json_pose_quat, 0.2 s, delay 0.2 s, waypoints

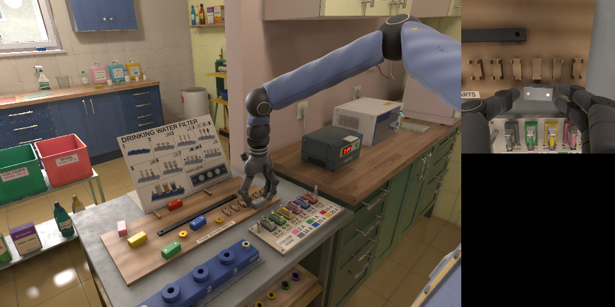R 745 -252 34, 0 -1 -100, -1 -100 1, 62, tips 0 -44 176, 15 42 178, -15 41 178. Base. Camera 107 310 596, 75 -52 -41, -59 -81 -4
{"arm": {"position": [0.745, -0.252, 0.034], "rotation": [0.003, 1.000, -0.006, -0.002], "gripper": 0.062, "thumb": [0.000, -0.044, 0.176], "index": [0.015, 0.042, 0.178], "middle": [-0.015, 0.041, 0.178]}, "base": [0.000, 0.000, 0.000]}

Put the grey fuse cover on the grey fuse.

{"arm": {"position": [0.744, -0.252, 0.027], "rotation": [0.002, 1.000, 0.001, -0.003], "gripper": 0.060, "thumb": [0.000, -0.041, 0.176], "index": [0.015, 0.039, 0.178], "middle": [-0.015, 0.039, 0.178]}, "base": [0.000, 0.000, -0.001]}
